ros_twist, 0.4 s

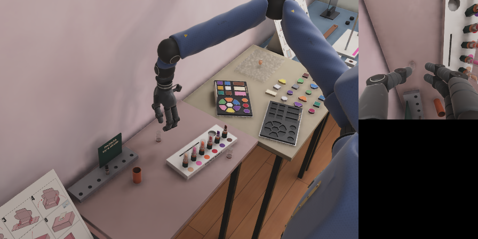R 795 -186 111, -4 3 -100, -95 32 5, 28, tips 0 -26 176, 15 25 178, -15 25 178. Camera 105 819 1211, 39 -64 -66, -83 -56 4

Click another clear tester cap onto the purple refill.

twist: {linear: {x: 0.050, y: 0.016, z: -0.054}, angular: {x: 0.00, y: -0.02, z: 0.01}}
gripper: {position: 0.029}
thumb: {thumb_x: 0.000, thumb_y: 0.000, thumb_z: 0.000}
index: {index_x: 0.000, index_y: 0.000, index_z: 0.000}
middle: {middle_x: 0.000, middle_y: 0.000, middle_z: 0.000}
